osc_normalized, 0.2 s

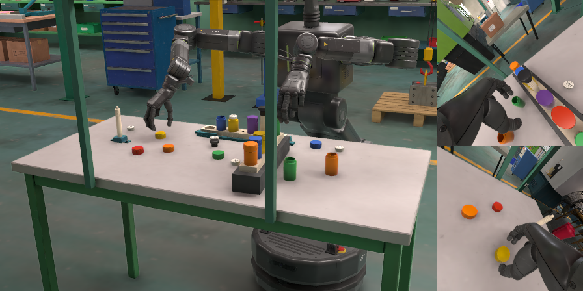R 549 -363 51, 0 0 -100, 95 -31 0, 55, tips 15 12 124, 24 82 125, 6 82 126, -10 40 66, -22 39 60. L 580 194 177, 0 0 -100, -99 -14 0, 54, tips 15 -12 125, 24 -81 125, 6 -82 125, -10 -40 66, -22 -39 59. Base. Camera 1934 921 632, -76 -56 -34, -58 81 -3

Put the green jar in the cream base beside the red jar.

[0.008, -0.016, -0.020, 0.000, 0.000, 0.000, -0.16, 0.000, 0.000, 0.000, 0.000, 0.000, 0.000, 0.000, 0.000, 0.000, 0.000, 0.000, 0.000, 0.000, 0.000, 0.000, 0.160, 0.107, -0.167, 0.001, 0.011, -0.011, -0.11, 0.000, 0.000, 0.000, 0.000, 0.000, 0.000, 0.000, 0.000, 0.000, 0.000, 0.000, 0.000, 0.000, 0.000, 0.000, 0.000, 0.000, 0.000]
